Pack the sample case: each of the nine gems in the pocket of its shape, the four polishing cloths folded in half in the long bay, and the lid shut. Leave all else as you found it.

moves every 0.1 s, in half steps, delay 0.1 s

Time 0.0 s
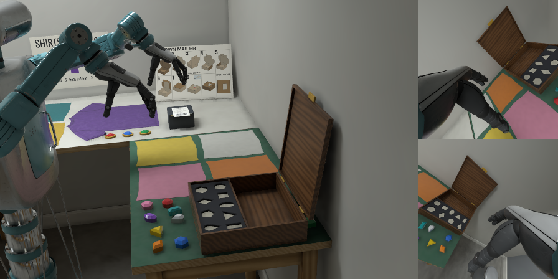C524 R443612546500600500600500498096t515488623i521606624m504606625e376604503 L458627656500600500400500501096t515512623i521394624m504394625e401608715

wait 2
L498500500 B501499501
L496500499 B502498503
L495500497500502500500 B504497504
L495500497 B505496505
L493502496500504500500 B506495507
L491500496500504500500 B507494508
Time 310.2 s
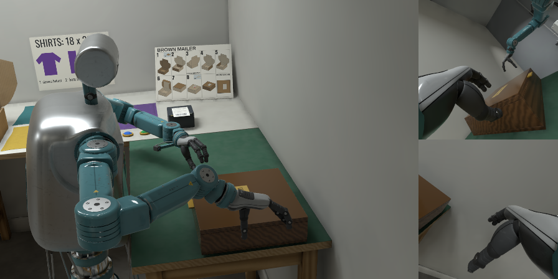C524 R527685516531595499595469498096t515488623i521605625m504606626e434643467 L482696635538564433459576550062t515492624i521414626m504414626e401677725

L499472531
L500474529t500501500i500499500
L500476525t500505500i500495500m500494500
L503476521t500510500i500490500m500489500
L504478517t500512499m500487500
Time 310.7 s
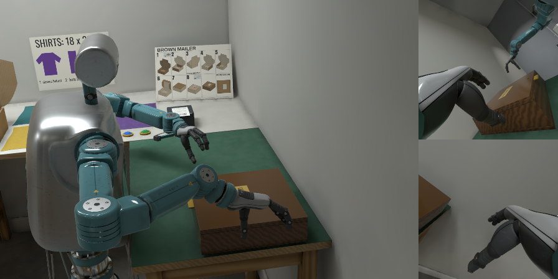C524 R527685516531595499595469498096t515488623i521605625m504606626e434643467 L482689643538564433459576550087t515504624i521402626m504402626e398671728

L505478515i500493499
L503480515i500497499
L503480515i500497499
L503482515
L503484513
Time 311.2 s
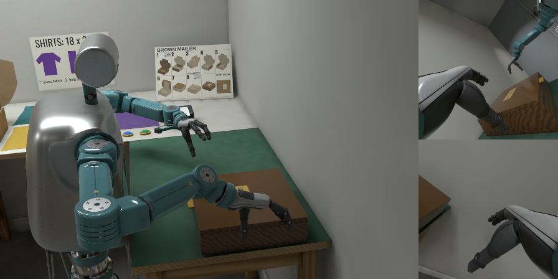C524 R527685516531595499595469498096t515488623i521605625m504606626e434643467 L483683647538564433459576550096t515512623i521394624m504393626e397667730

L504488509
L503492505
hold
hold
hold
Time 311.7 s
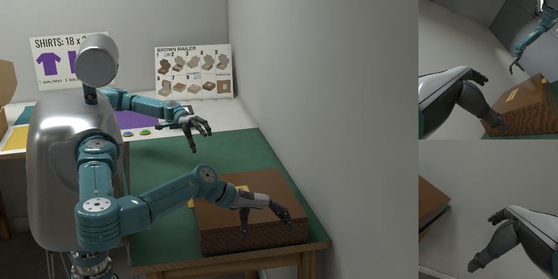C524 R527685516531595499595469498096t515488623i521605625m504606626e434643467 L484681648538564433459576550096t515512623i521394624m504393626e397666730

hold
hold
hold
hold
hold
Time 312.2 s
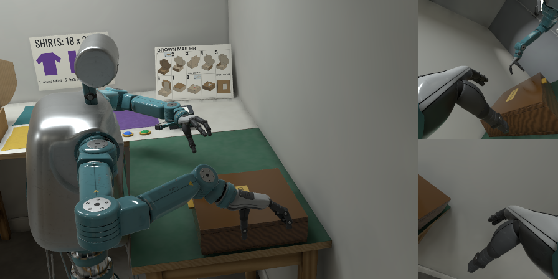C524 R527685516531595499595469498096t515488623i521605625m504606626e434643467 L484681648538564433459576550096t515512623i521394624m504393626e397666730

done
